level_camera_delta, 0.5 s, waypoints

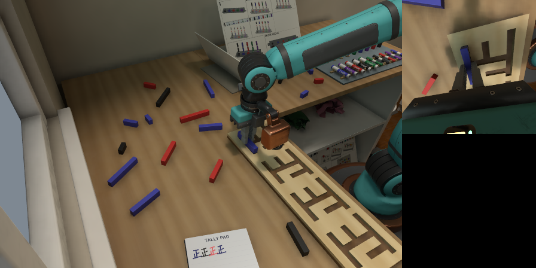R 138 600 667, 0 100 0, 89 0 46, 13. Base. Camera 644, 0 66 75, 100 1 0

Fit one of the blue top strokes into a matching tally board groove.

R500509500500500500487 B500500500
